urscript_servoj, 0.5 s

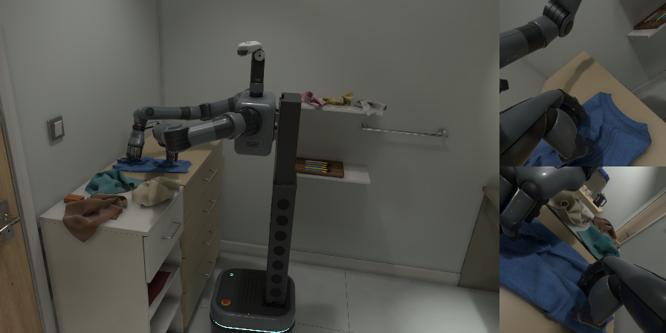R joints 58 34 -48 77 87 -71 -51, 640 -39 985, 9 -3 -100, -3 100 -4, 36, tips 17 21 123, 26 73 125, 6 73 124, -15 73 121. L joints 68 59 -77 122 89 -40 -17, 453 -16 990, 0 -6 -100, -2 100 -6, 36, tips 17 -20 123, 26 -74 124, 6 -72 124, -15 -73 121. Torso joints 729. Base. Camera -64 1776 1735, 7 -92 -38, -99 -9 5
servoj([1.0185, 0.5883, -0.8296, 1.3404, 1.5134, -1.2389, -0.8966]) # right
rq_move(159) # right
set_thumb([0.017, 0.021, 0.123]) # right
set_index([0.026, 0.073, 0.125]) # right
set_middle([0.006, 0.073, 0.124]) # right
set_ring([-0.015, 0.073, 0.121]) # right
servoj([1.1884, 1.0255, -1.3526, 2.1328, 1.5620, -0.7043, -0.2902]) # left
rq_move(159) # left
set_thumb([0.017, -0.020, 0.123]) # left
set_index([0.026, -0.074, 0.124]) # left
set_middle([0.006, -0.072, 0.124]) # left
set_ring([-0.015, -0.073, 0.121]) # left
set_torso([0.729])
set_base([0.000, 0.000, 0.0000])

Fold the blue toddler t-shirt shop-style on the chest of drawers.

servoj([0.9534, 0.5945, -0.7368, 1.3282, 1.6142, -1.2009, -0.9952]) # right
rq_move(156) # right
set_thumb([0.017, 0.020, 0.124]) # right
set_index([0.026, 0.074, 0.125]) # right
set_middle([0.006, 0.074, 0.125]) # right
servoj([1.2743, 0.9650, -1.3890, 2.1151, 1.5060, -0.8426, -0.1749]) # left
rq_move(157) # left
set_thumb([0.017, -0.021, 0.123]) # left
set_middle([0.006, -0.073, 0.124]) # left
set_ring([-0.015, -0.074, 0.121]) # left
